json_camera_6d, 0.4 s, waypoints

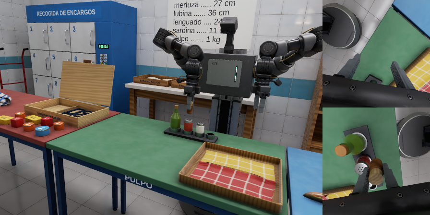R 158 -6 1233, -5 96 27, 46 -22 86, 31. L 488 5 1134, -5 96 26, -10 26 -96, 72. Base. Camera 466, 4 -96 -26
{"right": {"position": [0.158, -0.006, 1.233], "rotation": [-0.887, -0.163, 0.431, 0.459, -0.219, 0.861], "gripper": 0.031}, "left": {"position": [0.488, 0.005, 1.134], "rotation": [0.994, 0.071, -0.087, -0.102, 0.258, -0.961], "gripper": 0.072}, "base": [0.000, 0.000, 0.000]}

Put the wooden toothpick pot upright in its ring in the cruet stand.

{"right": {"position": [0.250, 0.034, 1.142], "rotation": [-0.888, -0.159, 0.432, 0.458, -0.216, 0.862], "gripper": 0.018}, "left": {"position": [0.488, 0.005, 1.134], "rotation": [0.994, 0.071, -0.087, -0.103, 0.258, -0.961], "gripper": 0.072}, "base": [0.000, 0.000, 0.000]}
